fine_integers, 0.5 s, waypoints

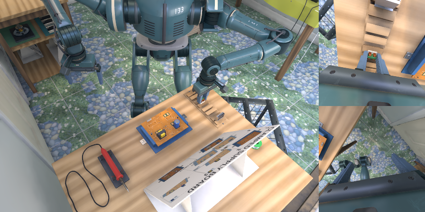R 396 -312 196, 0 0 -100, 0 -100 0, 110. L 350 183 32, 0 0 -100, 58 -81 0, 25. Base. Camera 1014 -29 852, -60 1 -80, 0 100 1
39576,-31193,19626,31414,-15,10,11000,35043,18289,3241,-29880,-9572,-39,2459,0,0,0

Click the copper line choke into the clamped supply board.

39577,-31194,19628,31414,-15,11,11000,37264,14725,8687,-29886,-9560,-38,1252,-16,-8,1
